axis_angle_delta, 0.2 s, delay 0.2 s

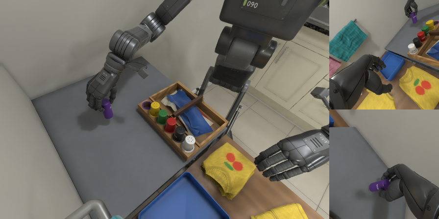R 543 -358 122, -2 -14 -99, 99 -17 0, 30, tips 15 26 124, 21 69 125, 4 71 126, -12 64 121, -27 67 109. L 510 179 193, 12 -12 -99, -69 70 -17, 55, tips 15 -12 124, 21 -82 125, 4 -82 125, -13 -83 122, -27 -85 109. Base. Camera 810 -18 608, -58 -24 -78, -47 88 8

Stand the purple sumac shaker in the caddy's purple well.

right position: -4.5 3.6 0.5; rotation: 0.27 0.95 0.14 0.2; gripper: 1.5; thumb: 0.0 0.7 -0.1; index: 0.0 -0.4 -0.1; middle: 0.0 -0.4 -0.1; ring: 0.0 0.0 0.0; little: 0.0 0.0 0.0
left position: 0.0 0.0 0.0; gripper: 5.6; thumb: -0.1 0.0 0.0; index: 0.0 0.0 0.0; middle: 0.0 0.0 0.0; ring: 0.0 0.0 0.0
base: 0.0 0.0 0.0
